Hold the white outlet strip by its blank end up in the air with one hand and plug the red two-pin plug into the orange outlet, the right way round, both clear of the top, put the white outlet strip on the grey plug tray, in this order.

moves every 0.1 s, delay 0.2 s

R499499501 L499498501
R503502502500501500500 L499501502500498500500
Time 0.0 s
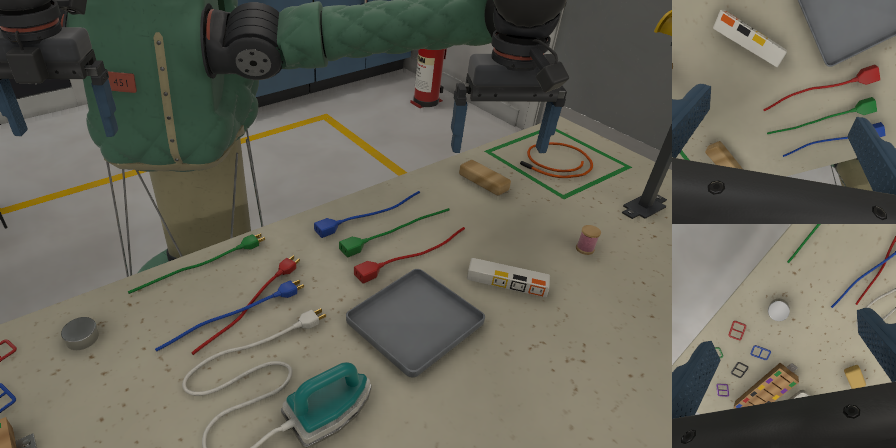C538 R411588414500600500600500498110e289552442 L557600422500600500400500501110e588586538

R510507504501503499500 L499506502499495499500
R518514506502504499500 L500512503498491499500
R525520507503506499500 L501517503497487498500e503519502
R531524508503507499500 L501521504497485498500e503522502
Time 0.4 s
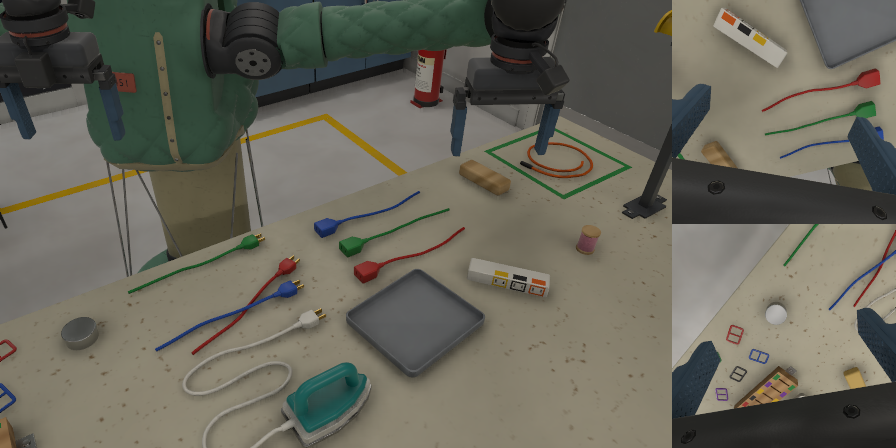C538 R414590415501600501600499496110e290553441 L557602423501600499400501496110e588587538

R534527508503509499500 L501524504497484498500e502519502
R536529509503509499500 L500524504497483498500e502516504
R536527509503509498500 L500523504496482498500e502516505
R536527509503509498500 L500523505496482497500
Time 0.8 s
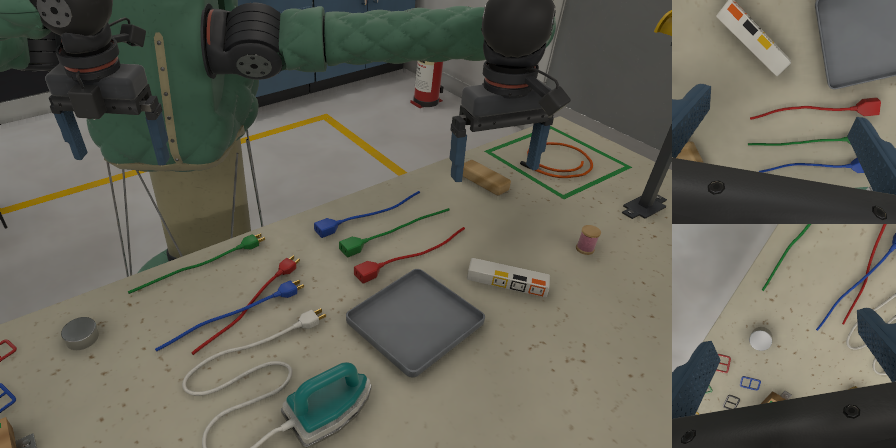C538 R429603418502600506599499483110e303557435 L558613424505600495404503471110e589598541

R536529509504509498486 L501524505497482497489
R536528509504508498500e535514489 L501524504497483498500
R536528508503509498471e536514490 L501525504496483498477
R535527509503509499500e536517490 L502524505496482498500
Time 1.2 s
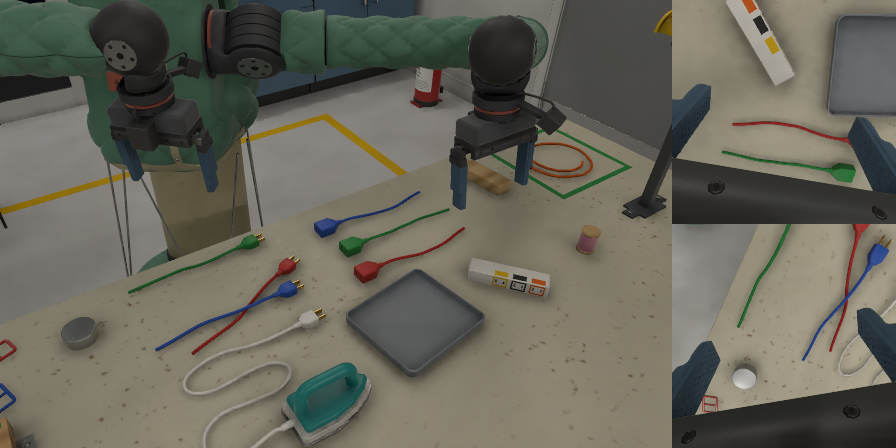C538 R443613421505599511596498472110e313561431 L559622425510599493413505450102e590603544

R536528509503509498481e536519491 L501524505497482498488
R537528509503509498500 L501524504497482498500
R536529509503509498486 L501524503496483497489
R534528508503508498500 L502524503496483497500
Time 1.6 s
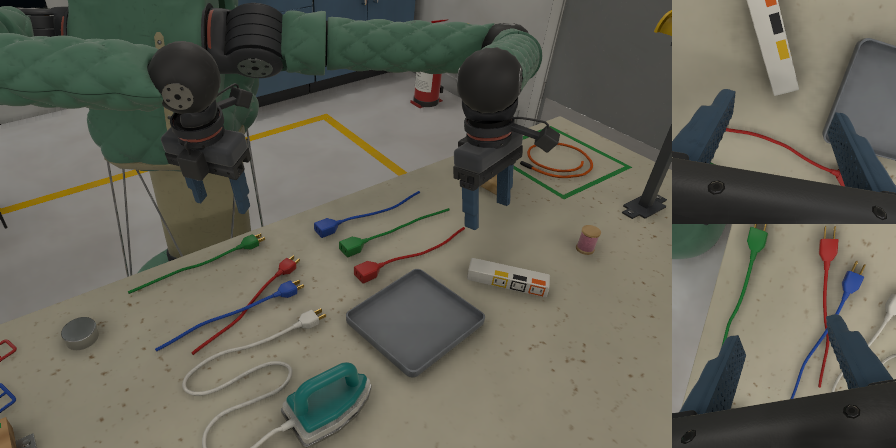C538 R458626424508599514592498460066e326566428 L560633427514599491429504429075e590608548

R532530508504508498485 L503524503497483498488
R528534509504509498500 L503524502497483498500e501497500
R519534508503508499500 L502521500497484498500e501495499
R511531506502507499500 L502517500497486498500e501495498
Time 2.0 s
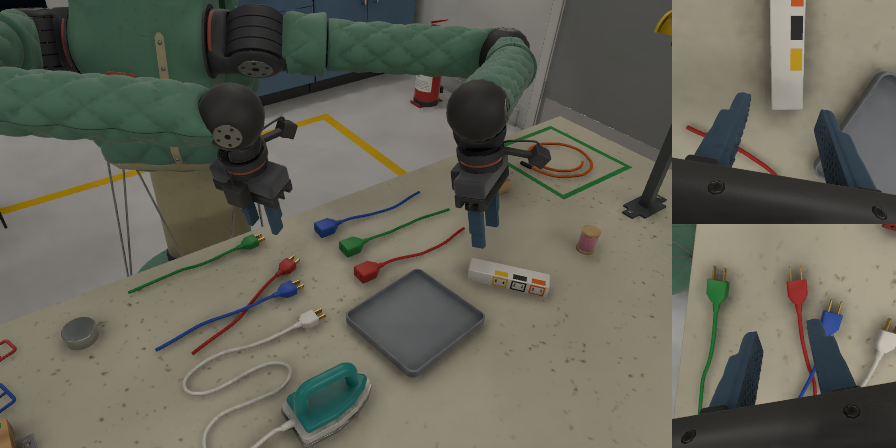C538 R474641427512597519585500447037e341576425 L562645427521597491452502412052e590612550

R505525505501505499500 L501512501498490499500
R502514503501503499500 L501506501499494499500
L500502501
R499500501
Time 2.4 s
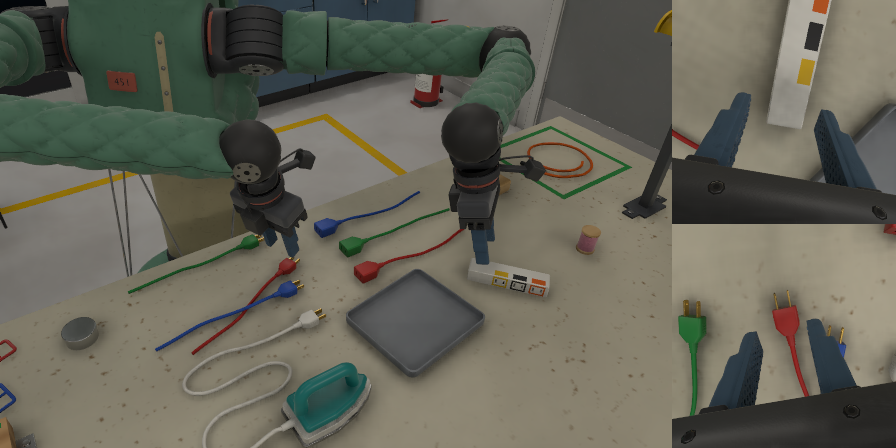C538 R477651429514597521581500441037e344581424 L563652427524597492465500406052e590611551

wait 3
R499498501
R498497501 L498496501
hold
hold
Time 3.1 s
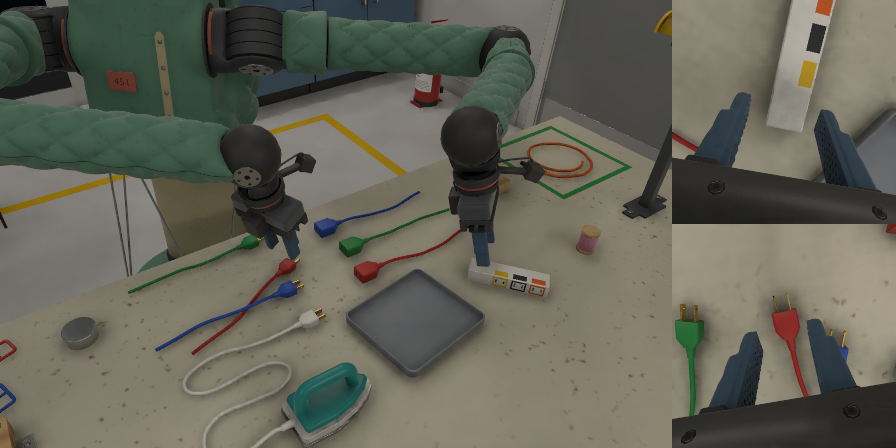C538 R478652429515597521581501441037e344582424 L563652427524597492466500406052e590611550

R499498502
hold
R499499501 L499499501
R499506500 L499506499
R500514500 L500514497499500500500
R501521501500500499500 L502520496
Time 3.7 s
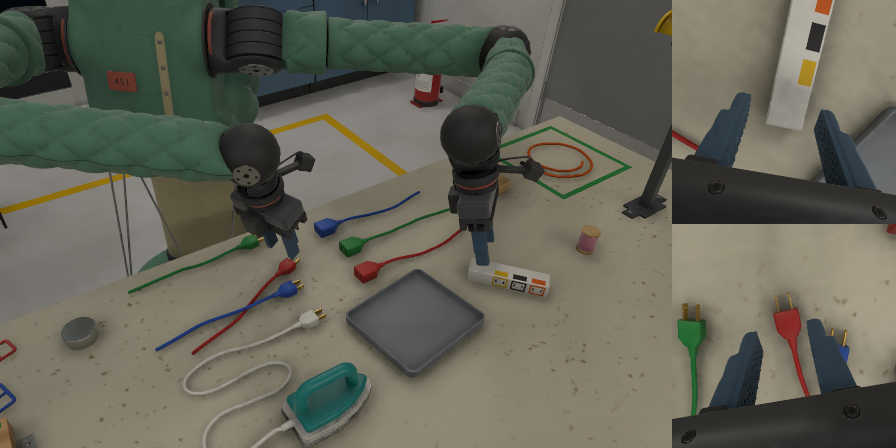C538 R477652430515597521581500441037e343582424 L563652427524597492466500406052e590611550

R502522503 L504521497
R502517504 L503516498
R501510504499500500500 L501510500
R500503503 L500503501
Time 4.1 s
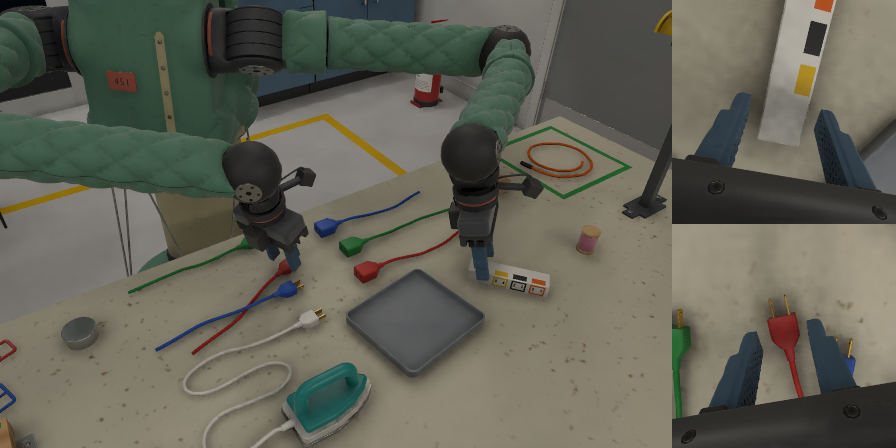C538 R478660430516596521581500441037e344587423 L564660425524597491466500406052e590611550

R499500502 L500500501
hold
R499499501500500500463 L499498500500500500460
L499498501500500500460
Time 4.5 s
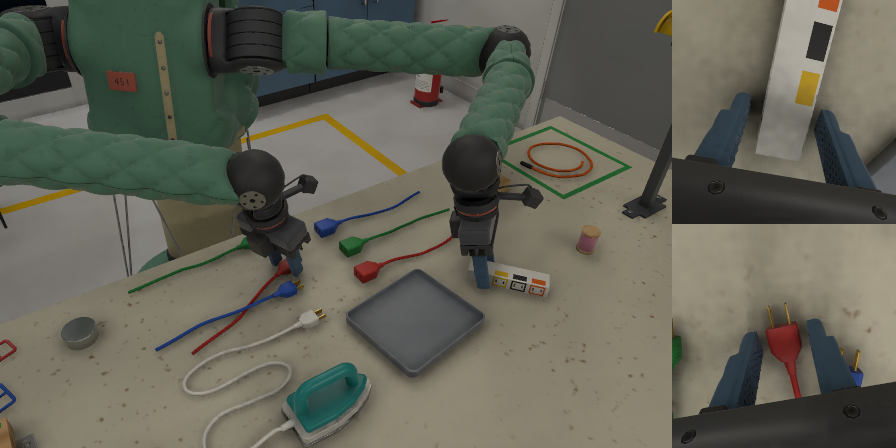C538 R478663430515597521581500441037e345588423 L564663425524597491466500406052e590611550

L499498501500500500460
L499498501500500500462
L499498501
hold
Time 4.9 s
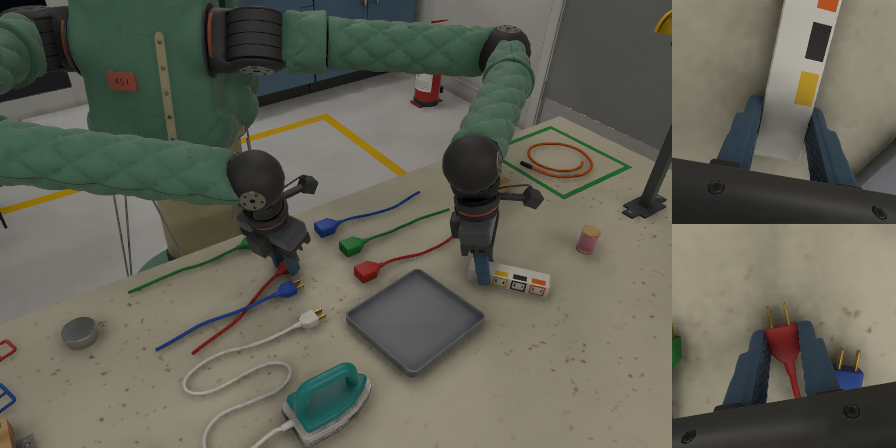C538 R478663430515597521581500441023e345588423 L564663425524597491466500406034e590611550

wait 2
R503496505503500498500 L499489501
R507493511506500495500e504512499 L499479501500501500500
R512490518509500493500e503519498 L498469501500506500500
R516488524510500492500 L497466502500512500500
R519486528512500491500 L495466503500516499500
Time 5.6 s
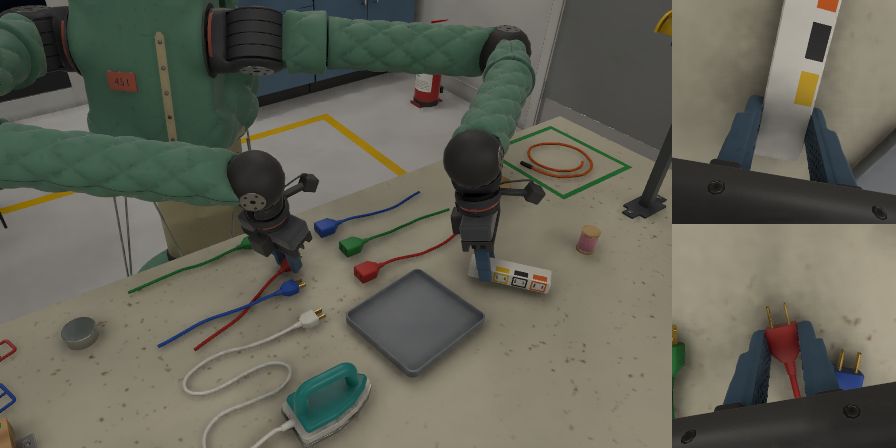C538 R480662433519595526581500441023e344591423 L564658425524597491465500406033e590611550

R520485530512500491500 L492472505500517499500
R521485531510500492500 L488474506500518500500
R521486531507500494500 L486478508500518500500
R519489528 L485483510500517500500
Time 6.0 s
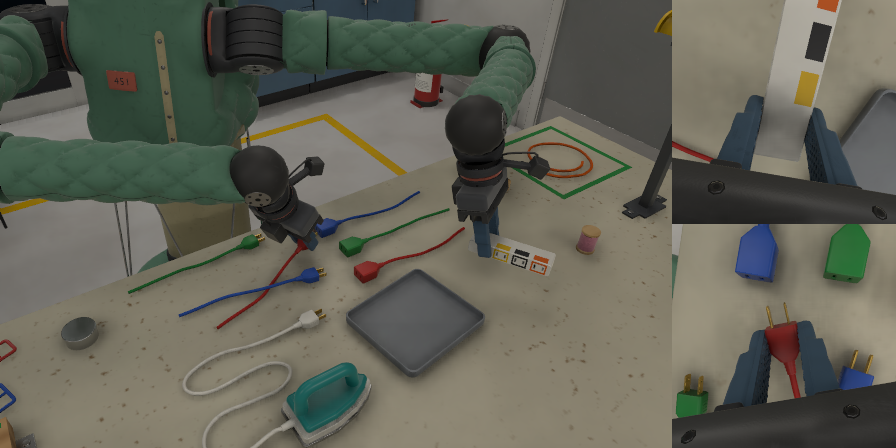C538 R489656444530586541581500441023e346601422 L562646426522597485445500417033e590612553

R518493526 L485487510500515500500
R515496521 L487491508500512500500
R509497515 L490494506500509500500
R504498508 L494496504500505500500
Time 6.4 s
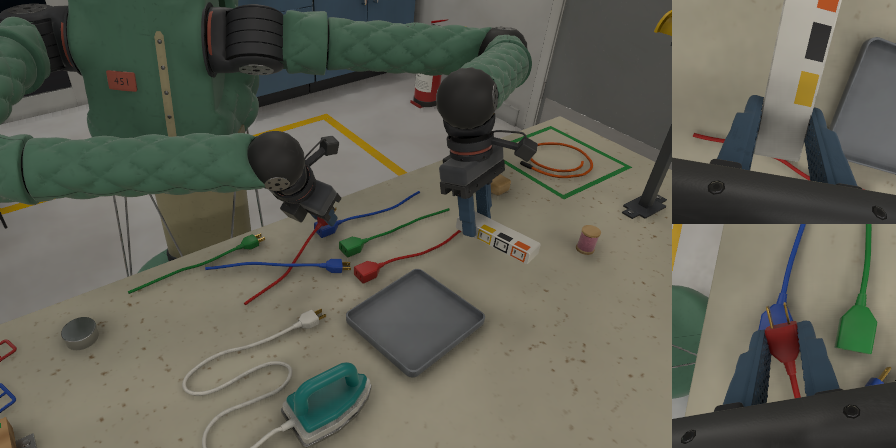C538 R496653454533583544581499441023e352601423 L557640429518597481428500430033e590613555

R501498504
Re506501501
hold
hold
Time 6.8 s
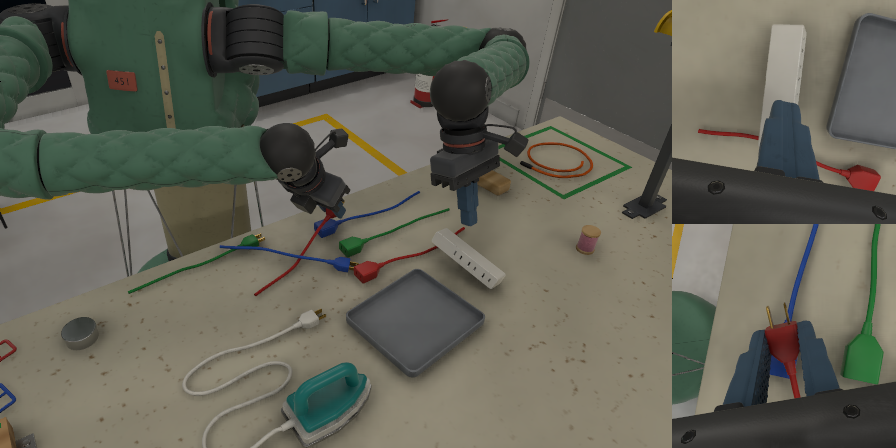C538 R499653458533583544581499441023e355601423 L554639431516597480423500437000e590614556

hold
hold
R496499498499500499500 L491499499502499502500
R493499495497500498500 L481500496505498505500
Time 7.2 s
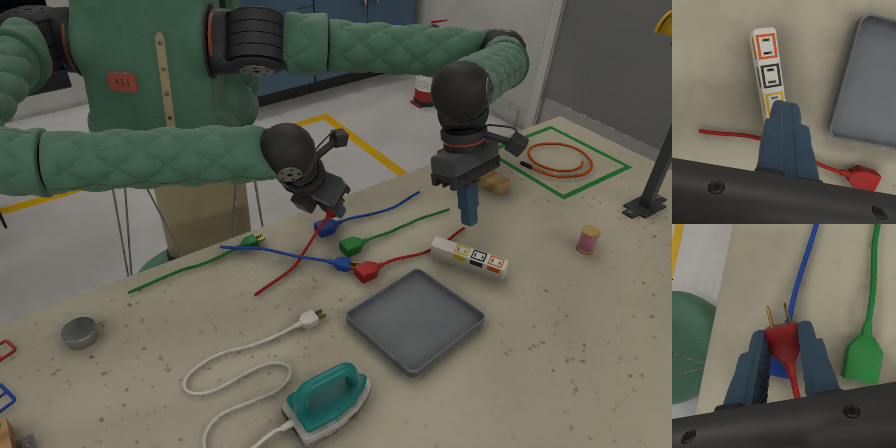C538 R499653458533583544581499441023e355600423 L555639431516597480423500436000e590614556

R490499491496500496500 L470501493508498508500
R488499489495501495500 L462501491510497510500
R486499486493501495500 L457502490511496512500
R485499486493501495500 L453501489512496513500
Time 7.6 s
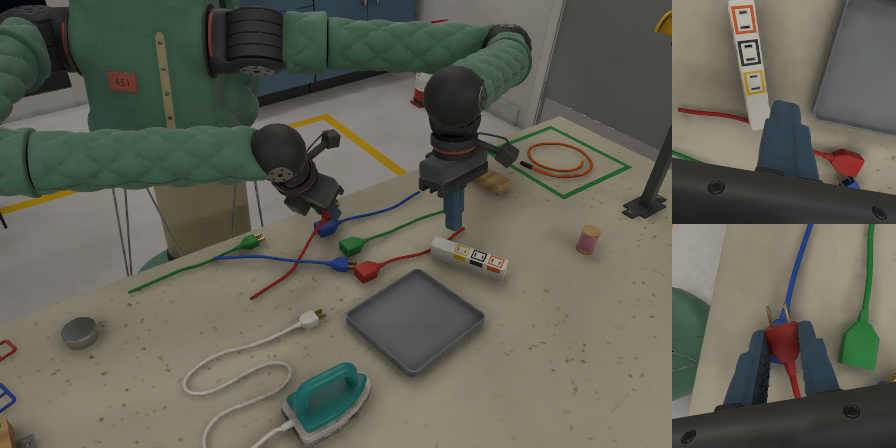C538 R496653455538584540580492441023e349600423 L544640428507599490425499434000e590607547

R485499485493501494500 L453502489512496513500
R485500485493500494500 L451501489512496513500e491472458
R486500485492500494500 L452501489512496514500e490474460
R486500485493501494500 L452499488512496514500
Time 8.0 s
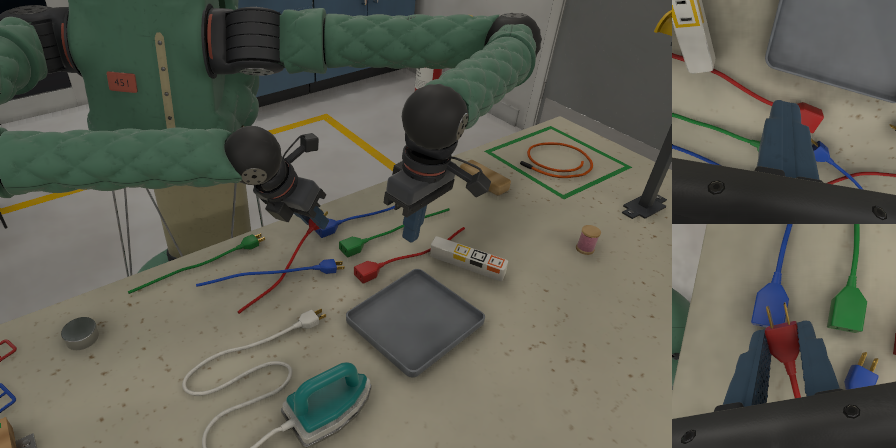C538 R490654448545584531579480441023e340598422 L524642423489599508429497429000e588597531

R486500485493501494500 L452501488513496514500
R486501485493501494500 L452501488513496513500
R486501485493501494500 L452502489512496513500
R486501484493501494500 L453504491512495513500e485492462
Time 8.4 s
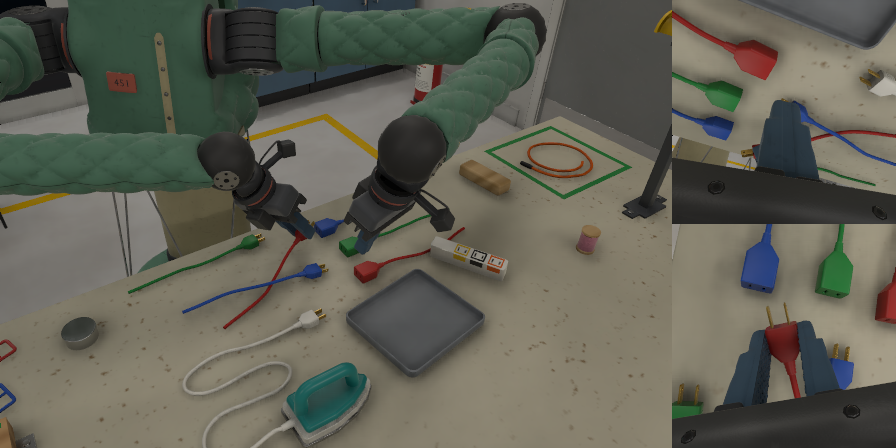C538 R484655442552583522576467443023e330598422 L505643417470592524434498425000e583589515

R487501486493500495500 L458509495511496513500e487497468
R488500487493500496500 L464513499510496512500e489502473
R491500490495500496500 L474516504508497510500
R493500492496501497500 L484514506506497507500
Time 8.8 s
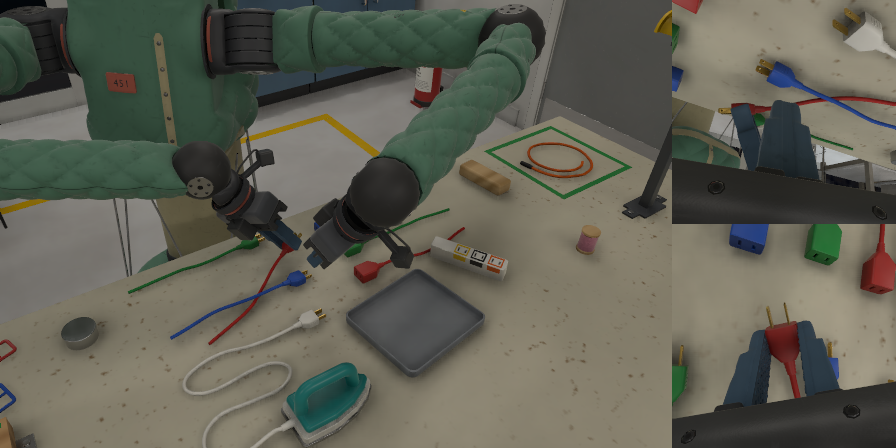C538 R480655436558580515573458446023e323598422 L489646414454582535438499421000e579586505

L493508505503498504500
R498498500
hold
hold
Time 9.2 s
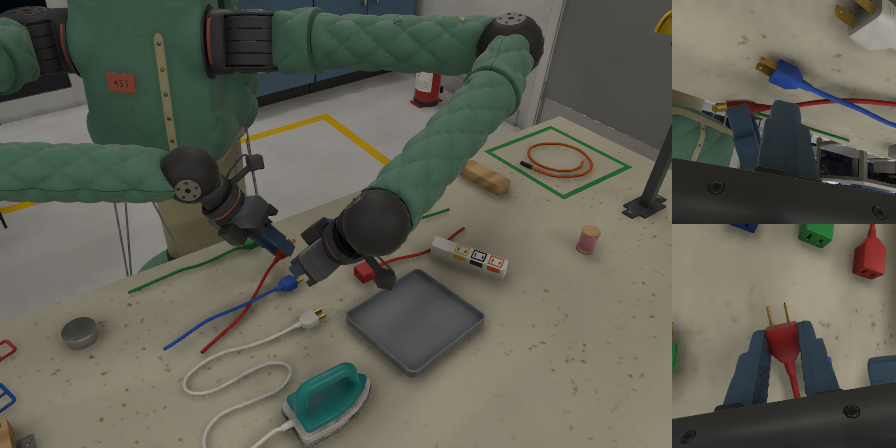C538 R478656433560579511571453448023e319599423 L483651416446574540441500419000e578589501

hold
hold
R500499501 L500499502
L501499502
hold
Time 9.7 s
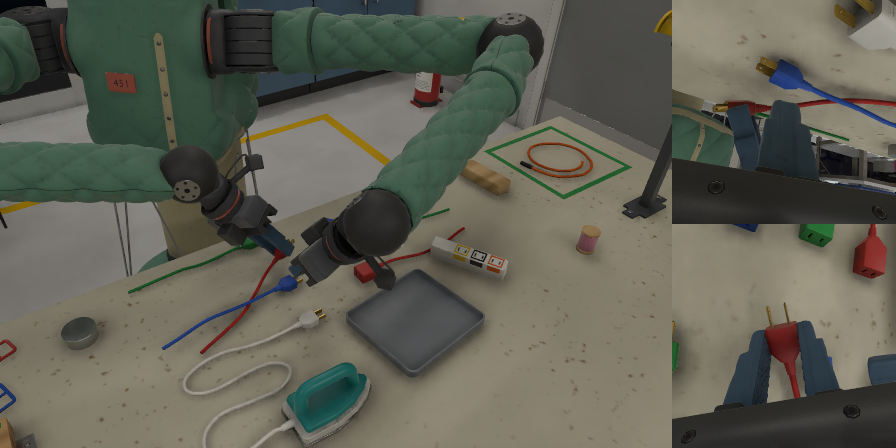C538 R477656433560579511571453448023e319599423 L483651416446574539441500419000e578589501

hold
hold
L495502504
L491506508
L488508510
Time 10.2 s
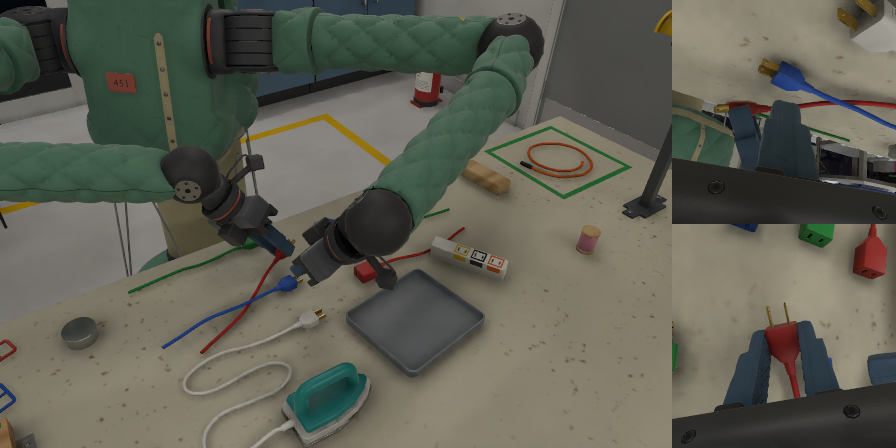C538 R478656433560579511571453448023e319599423 L483651416446574539441500419000e578589501

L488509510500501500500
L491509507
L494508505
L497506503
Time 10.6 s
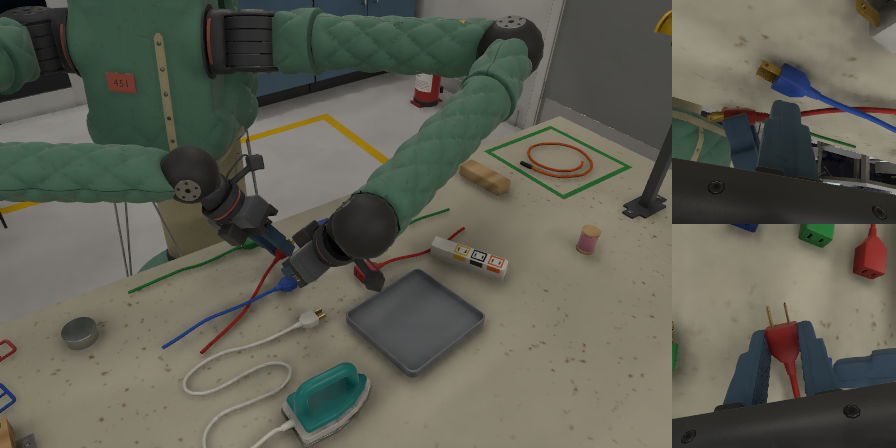C538 R478656433560579511571453448023e319599423 L479656420446574540440500420000e578590501

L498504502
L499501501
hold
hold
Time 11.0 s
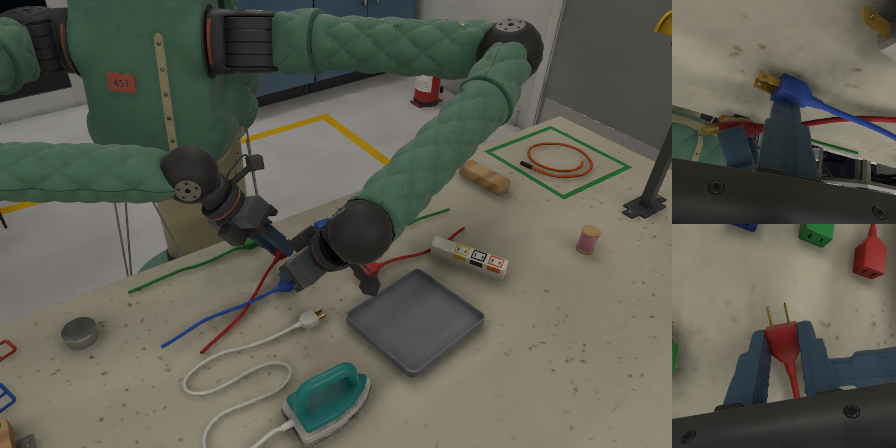C538 R478656433560579511571453448023e319599423 L478659420446574540440500420000e578591501

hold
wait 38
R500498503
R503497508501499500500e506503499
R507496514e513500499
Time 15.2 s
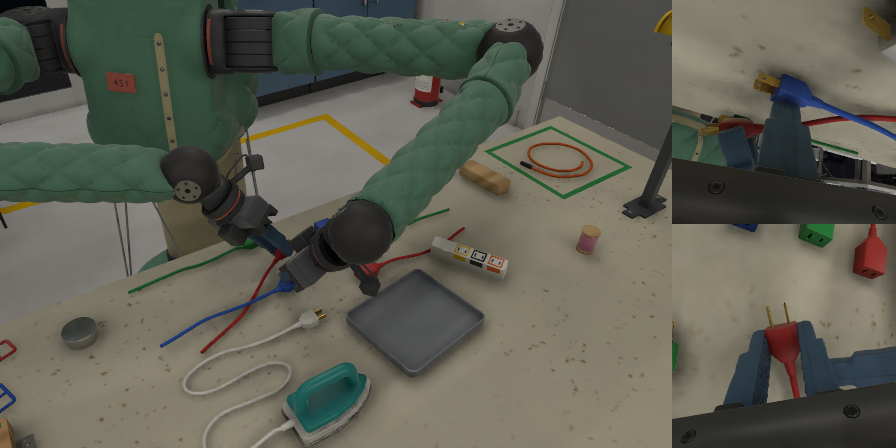C538 R478656433560579511571453448023e319599423 L478659420446574540440500420000e578591501

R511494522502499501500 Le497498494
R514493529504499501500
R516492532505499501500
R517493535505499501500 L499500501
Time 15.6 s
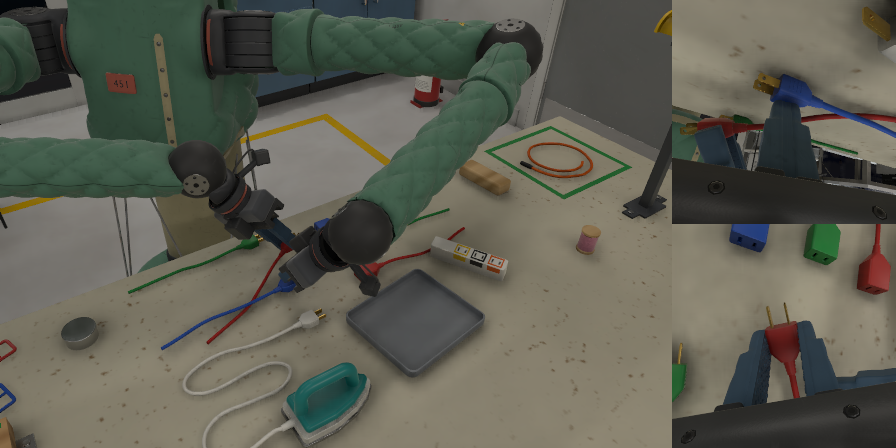C538 R481655438560579513572454447023e323597422 L478659420446574540440500420000e578591501

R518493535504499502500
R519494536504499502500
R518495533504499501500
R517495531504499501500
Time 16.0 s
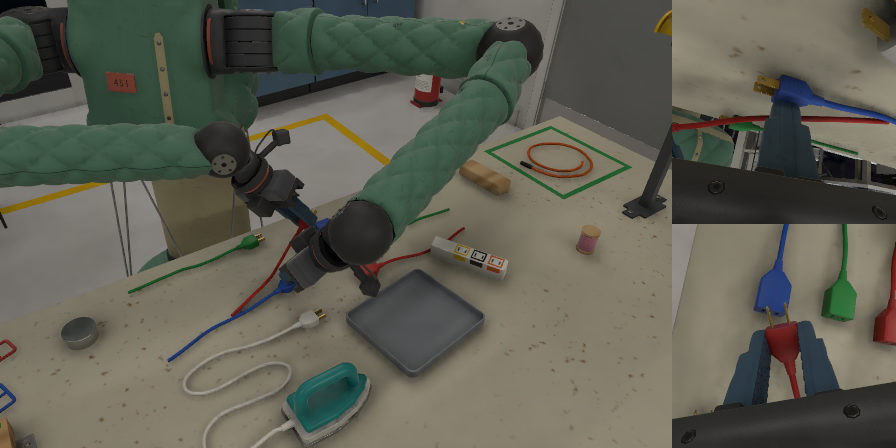C538 R488653451558580519574460446023e332596422 L478659420446574540440500420000e578591500

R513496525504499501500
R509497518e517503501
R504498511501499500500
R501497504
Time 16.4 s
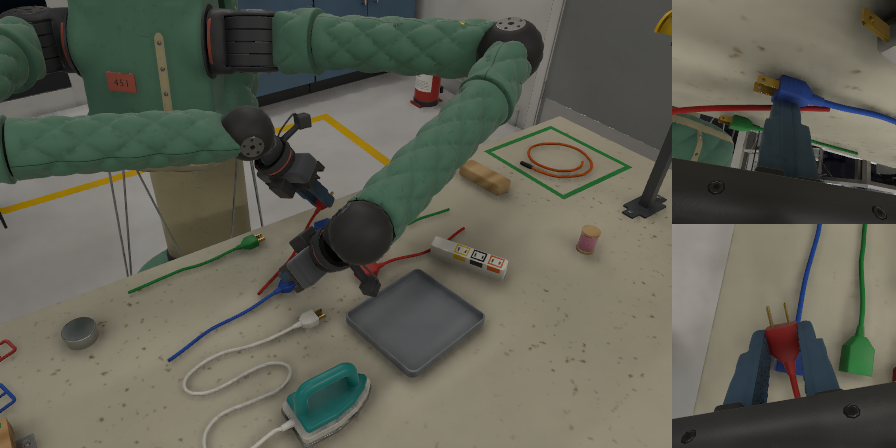C538 R496651464555580525575465444023e344595422 L478659420446574540440500420000e578591500

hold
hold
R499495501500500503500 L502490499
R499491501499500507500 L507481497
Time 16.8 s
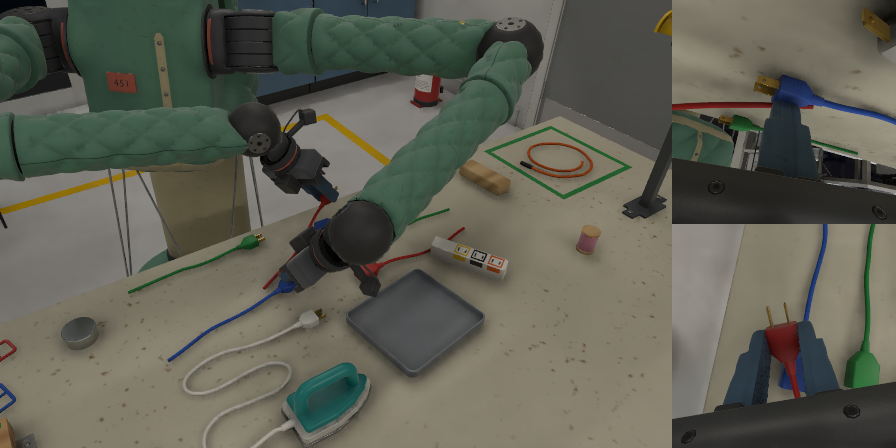C538 R496651466555579525576465445023e344595422 L478659420446574540440500420000e578591500

R499485501498499511500 L517472496498499496500
R499481501498498514500 L527469498495499492500
R498478501498500516500 L537475502492499488500e508495521
R497479501498503516500 L542486507491499486500e510499526
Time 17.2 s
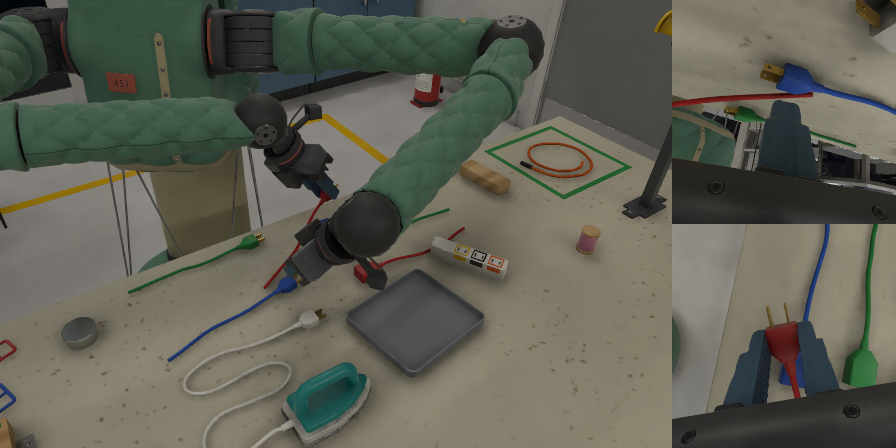C538 R496648466548584525579471445023e348589423 L482653419447576539441501419000e578590502

R497480499499508515500 L543493510490498485500e510503528
R497483498500512513500 L541497511489498484510
R496487498500514510500 L538499510490498484500
R496489497500516508500 L538499510490498483516
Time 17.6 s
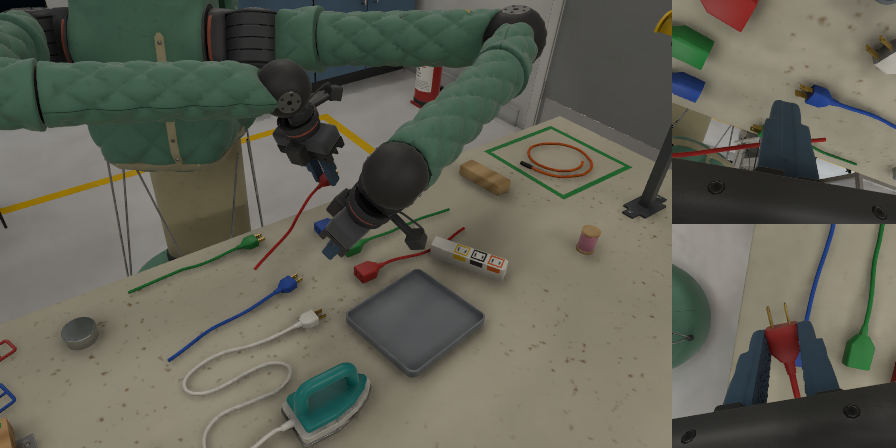C538 R496640466529593522581489442023e357575427 L499646421462588527443501418000e583589515

R496492498500517506500 L538499510490499483500
R497494498500518504500 L537498510490499484510
R497496498500518502500e503487505 L538498510490498484500
R497496498500518501500e501486505 L540498511489498484510
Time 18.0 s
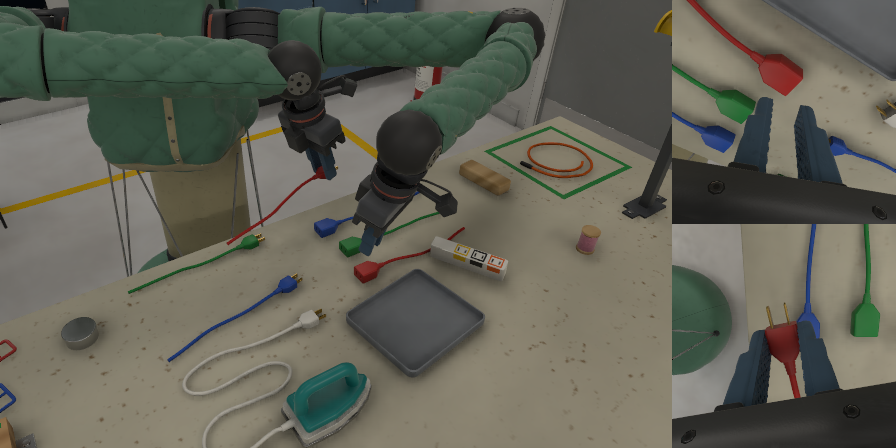C538 R495636464521596517567498425023e360566431 L515646425483598513445502416019e587595527

R497498498500518500500e501487505 L542498512489498484500
R497498498500518500500 L544498513490498484510
R498498498500517500500 L545500514491498485500
R498498498500515500500 L543502513493499488500
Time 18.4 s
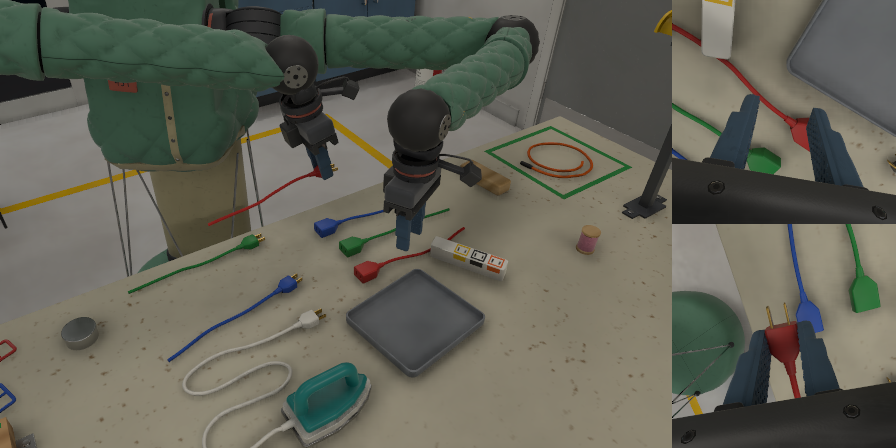C538 R494635463523597510542500409023e359556434 L535646430508600496449500414048e590606544

R498499500500512500500 L531508510496500492500
R498499500500509500500 L518512506498500496500
R498498500500505500500 L506508503
hold
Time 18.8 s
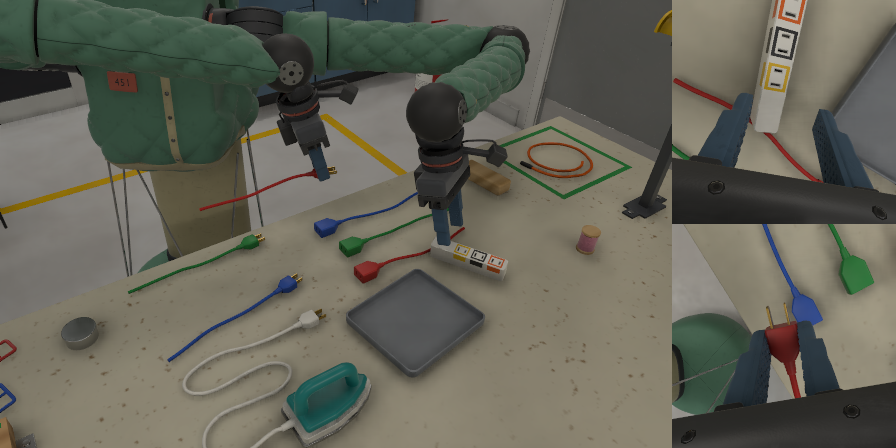C538 R493635462525597506524500403023e359552436 L549648434521597488450500414049e590612553

hold
hold
hold
hold
R499499501
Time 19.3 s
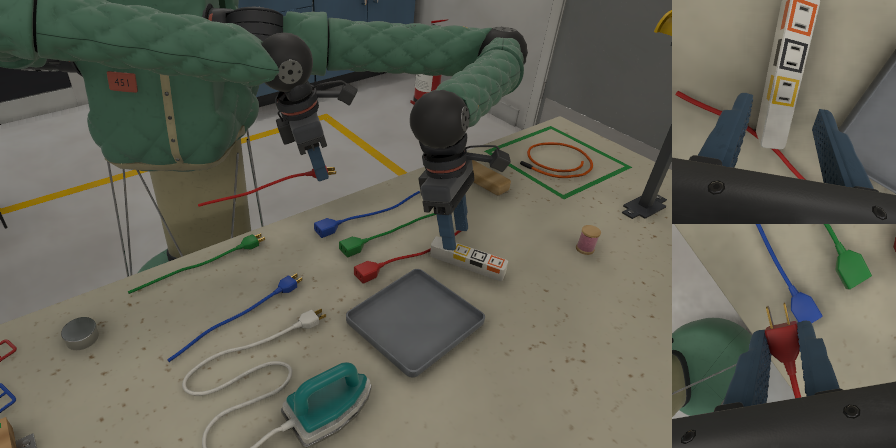C538 R493635462525597505520500402023e359551436 L551650434522597487450500414049e590613555

L498498500
hold
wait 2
L500505499
L501513497e499503496
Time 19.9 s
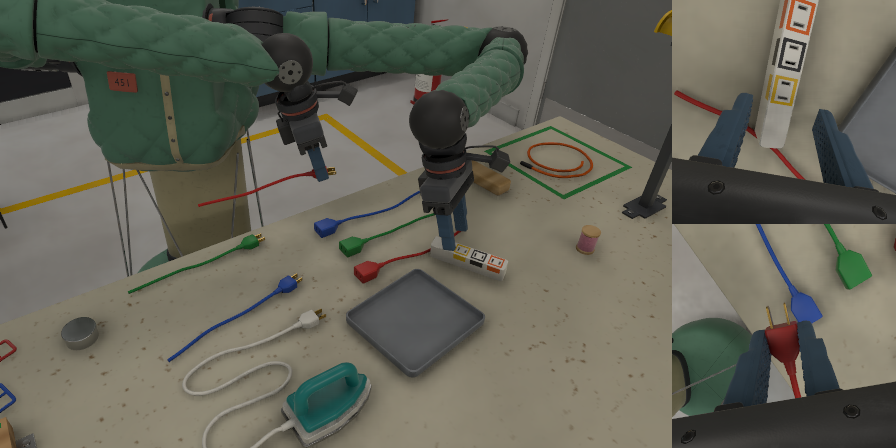C538 R493635462525597505520500402023e359551436 L551650434522597487450500414049e590613555

L501517496e500502496
L500514495499499500500
L498507495
L496497496
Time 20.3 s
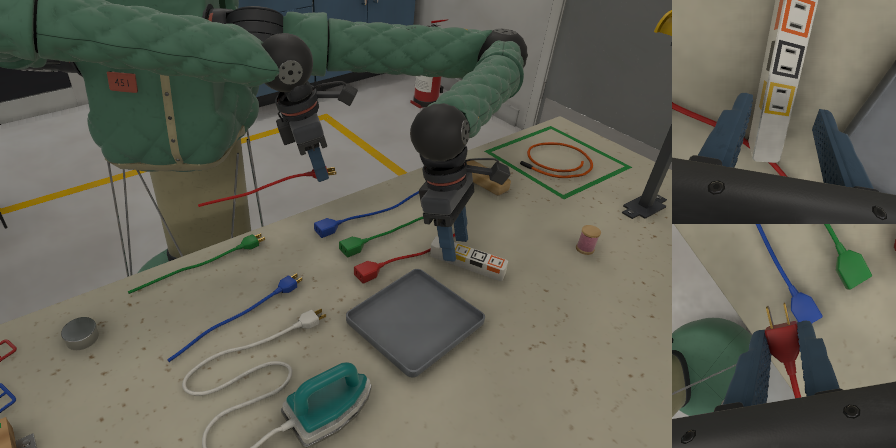C538 R493635462525597505520500402023e359551436 L552657432522597487450500413049e590614554

R499498501 L495491495
L495490494
L495491492
L494492492
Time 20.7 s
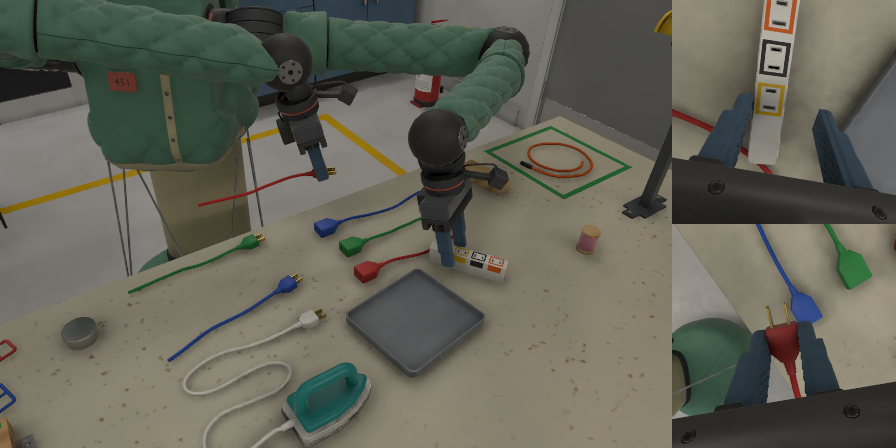C538 R493635462525597505520500402023e359551436 L550655430522597487450500413049e590611551

L494494493
L494496494
L496497497
hold
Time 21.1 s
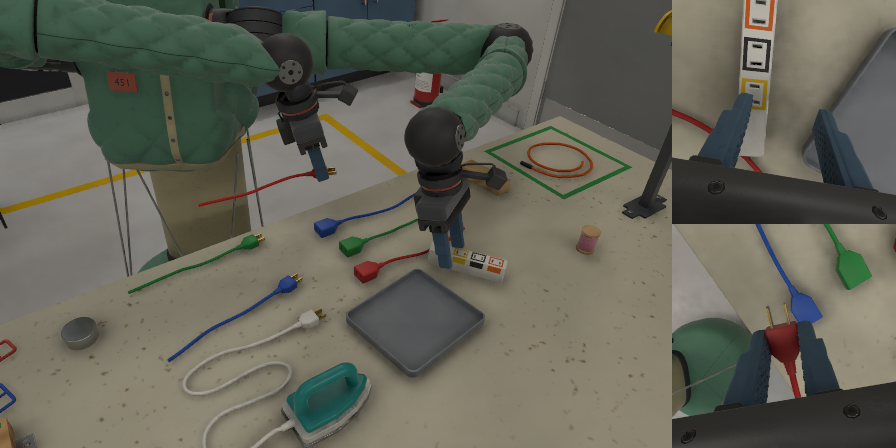C538 R493635462525597505520500402023e359551436 L548654426523597487450500413049e590608547

hold
L498498507500498500500
L497498514500496500500
L497501520500493500500
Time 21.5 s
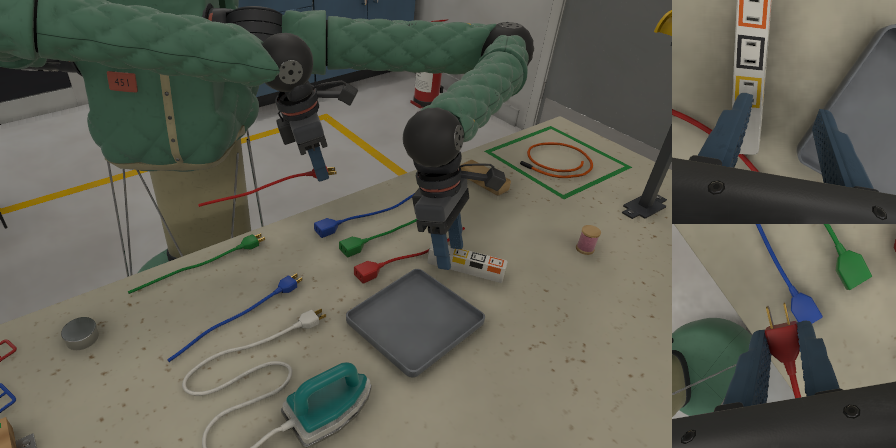C538 R493635462525597505520500402023e359551436 L548654426523597487451500413049e590608546

L497504522500491500500
L497510515
L499513507
L499508501
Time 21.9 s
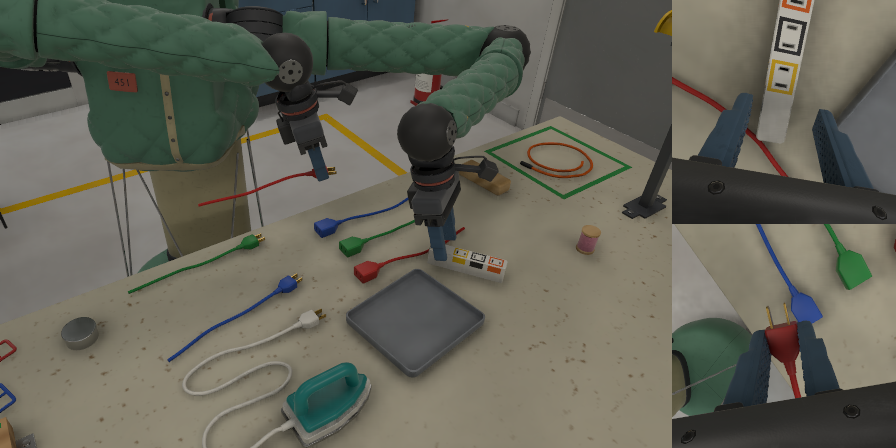C538 R493635462525597505520500402023e359551436 L547655434524597489460500409049e590611551

L499502501
hold
L499498501500499500460
L499498501500499500460
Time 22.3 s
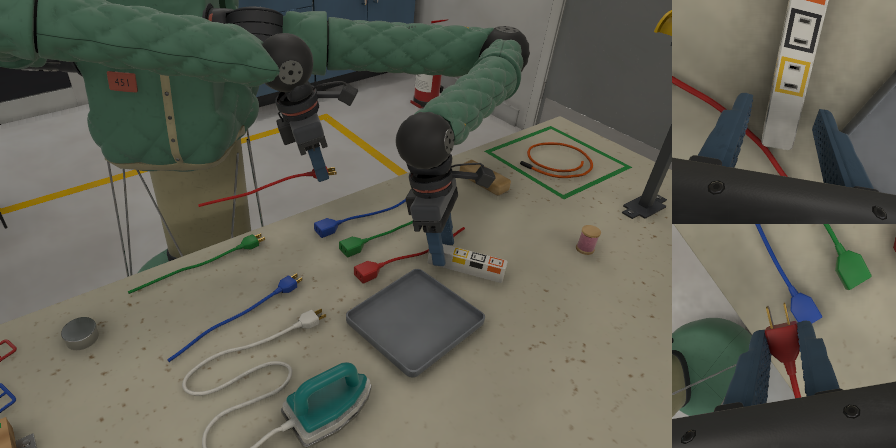C538 R493635462525597505520500402023e359551436 L547659434524597490460500408049e590612552

L499498501500500500460
L499498501500501500467
hold
L499498501500500500500
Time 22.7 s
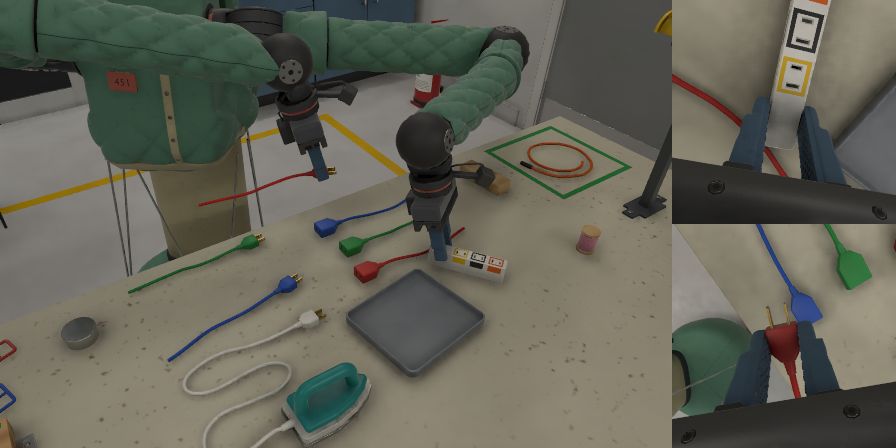C538 R493635462525597505520500402023e359551436 L547659434524597490460500408023e590612552

hold
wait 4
Re505505499 Le500494497
hold
hold
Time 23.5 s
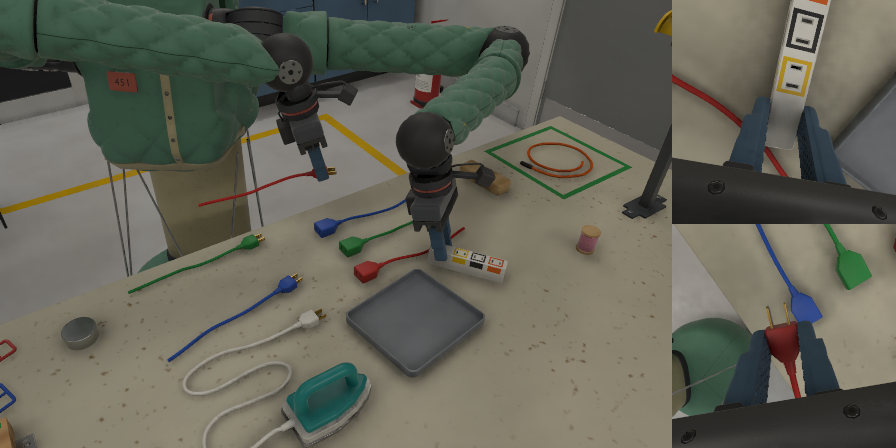C538 R493635462525597505520500402023e359551436 L547659434524597490460500408023e590612552

hold
Le501495496
hold
hold
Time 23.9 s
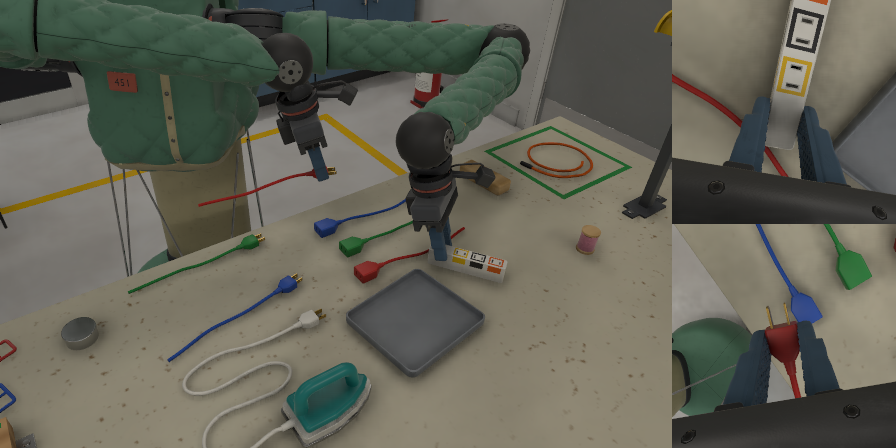C538 R493635462525597505520500402023e359551436 L547659434524597490460500408023e590611552

L499498501
Re505505500 Le500494497
hold
hold
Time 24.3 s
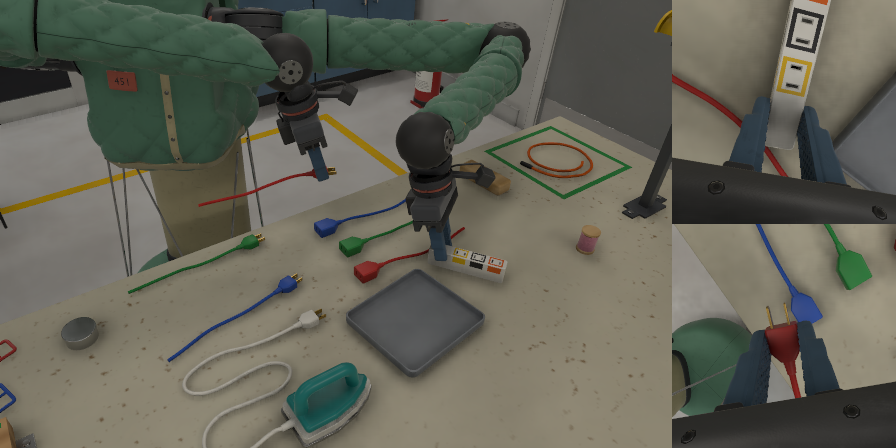C538 R493635462525597505520500402023e359550437 L547659434524597490460500408023e590610552

hold
hold
Re505505499 Le500495497
hold
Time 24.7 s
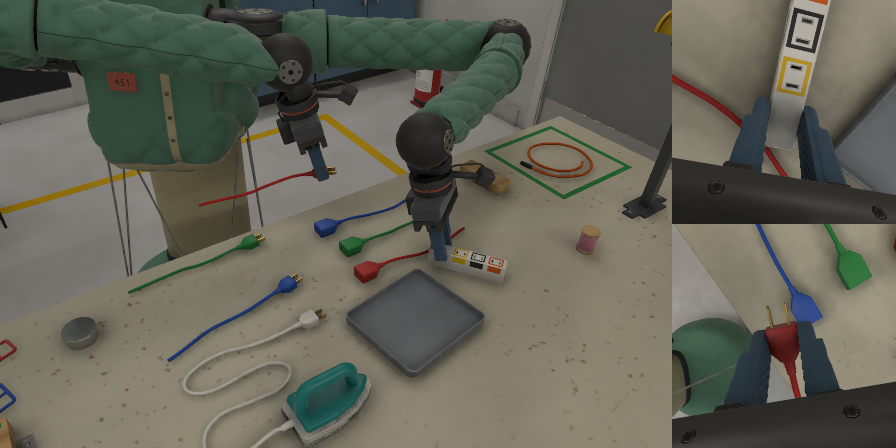C538 R493635462525597505520500402023e359550437 L547659434524597490460500408023e590608552

hold
hold
hold
Re505505499 Le500496497
